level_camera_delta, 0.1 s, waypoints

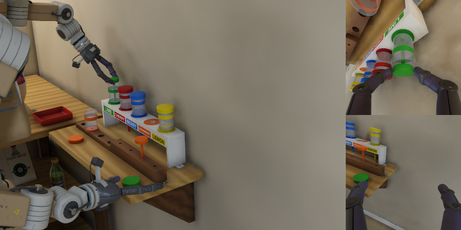R -121 628 1146, 63 21 75, 78 -16 -61, 126, tips 0 -74 146, 0 74 147. L -244 544 1784, 62 78 -12, 19 0 98, 34, tips 0 26 146, 0 -25 146. Base. Camera 741, -2 36 93, 100 4 0

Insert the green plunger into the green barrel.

R500500500500500500500 L500504500500500500486t500489496i500516495 B500500500
